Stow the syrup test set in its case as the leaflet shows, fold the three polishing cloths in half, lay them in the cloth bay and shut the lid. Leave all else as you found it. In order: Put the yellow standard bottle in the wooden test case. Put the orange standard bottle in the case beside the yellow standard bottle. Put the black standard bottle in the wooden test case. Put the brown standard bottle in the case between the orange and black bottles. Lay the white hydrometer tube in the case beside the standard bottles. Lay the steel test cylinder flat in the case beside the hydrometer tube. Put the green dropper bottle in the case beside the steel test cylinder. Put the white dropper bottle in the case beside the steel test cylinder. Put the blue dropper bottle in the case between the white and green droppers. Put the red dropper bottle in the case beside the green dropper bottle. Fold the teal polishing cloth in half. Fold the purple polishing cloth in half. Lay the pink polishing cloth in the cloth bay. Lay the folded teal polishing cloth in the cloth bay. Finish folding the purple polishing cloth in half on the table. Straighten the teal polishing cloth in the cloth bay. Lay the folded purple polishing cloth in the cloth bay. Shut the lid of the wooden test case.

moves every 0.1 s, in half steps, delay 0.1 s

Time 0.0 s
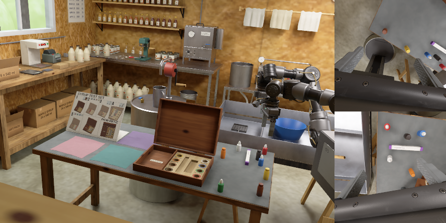C518 R658649734500600500498500400110e718586715 L633639616500600500502500600110e691582565

hold
E509501
E531505
E563511
E597517
E625521
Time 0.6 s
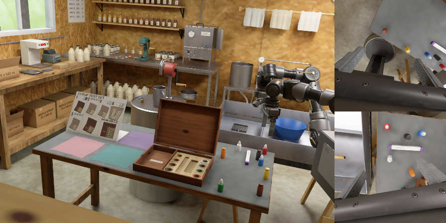C518 R658649734500600500498500400110e718586715 L633639616500600500502500600110e691582565

E643524
E648524
E639523
E618520
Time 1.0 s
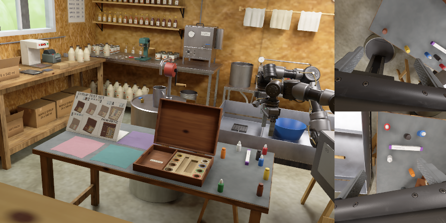C518 R658649734500600500498500400110e718586715 L633639616500600500502500600110e691582565

E586515
E550508
hold
hold
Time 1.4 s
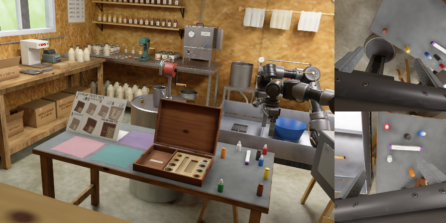C518 R658649734500600500498500400110e718586715 L633639616500600500502500600110e691582565

hold
hold
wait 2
E496503
E477515
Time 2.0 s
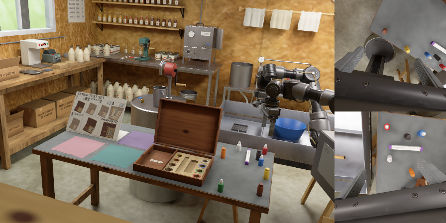C518 R658649734500600500498500400110e718586715 L633639616500600500502500600110e691582565

E446534
E411555
E385571
E373577
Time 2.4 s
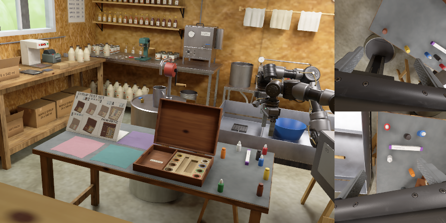C518 R658649734500600500498500400110e718586715 L633639616500600500502500600110e691582565

E382572
E407557
E443536
hold
